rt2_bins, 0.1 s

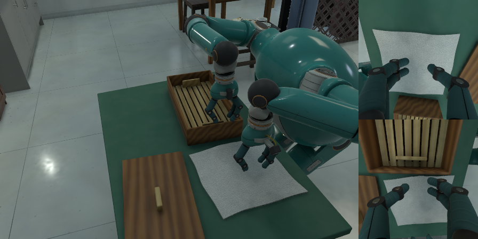R 380 159 117, -3 -2 -100, -100 -8 3, 37, tips 0 -27 145, 12 27 147, -12 27 146. L 365 377 108, -3 -2 -100, 100 9 -3, 38, tips 0 28 146, 12 -27 146, -12 -27 146. Base. Camera 673 906 714, -15 -78 -60, -97 22 -4

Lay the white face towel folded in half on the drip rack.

0 128 137 118 128 128 128 179 128 128 128 128 128 128 128 128 128 127 135 120 129 129 128 179 128 128 128 128 128 128 128 128 128 128 128 128
